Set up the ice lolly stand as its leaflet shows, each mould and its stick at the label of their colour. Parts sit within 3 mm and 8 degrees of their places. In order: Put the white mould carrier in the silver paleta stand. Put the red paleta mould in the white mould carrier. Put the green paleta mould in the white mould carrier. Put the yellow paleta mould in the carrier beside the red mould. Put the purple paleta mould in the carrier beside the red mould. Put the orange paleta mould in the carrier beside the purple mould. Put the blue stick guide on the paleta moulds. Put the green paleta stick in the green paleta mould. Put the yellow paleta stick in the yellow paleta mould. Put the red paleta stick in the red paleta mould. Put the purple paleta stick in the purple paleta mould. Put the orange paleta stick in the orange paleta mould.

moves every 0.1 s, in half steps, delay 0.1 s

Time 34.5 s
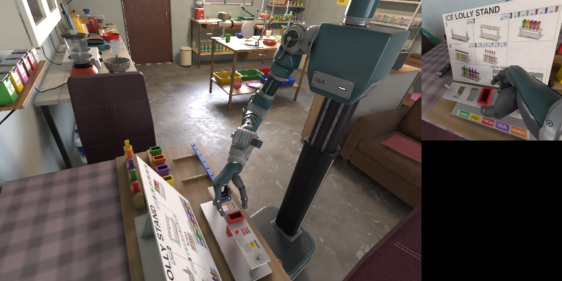C534 R526631361528570434407502462039t515510625i515583626m506544574r490541565l479539558e560614480

R452454578505500493500
R440468582506498489500
R434482580507498486500
R430492580510498485500
R426498579510498485500
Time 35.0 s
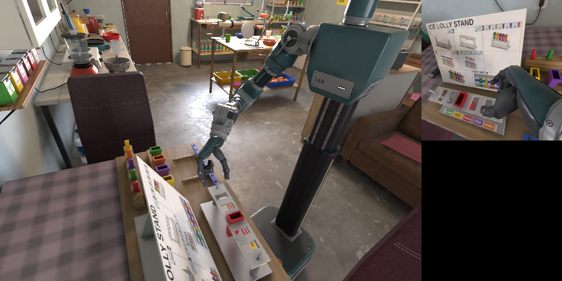C534 R511622381535570437408512462039t515510625i515583626m506544574r490540566l479539559e547605496

R424502578510500485500
R424506578509500486500
R426508579508498490500
R426508579
R426508579502500501500
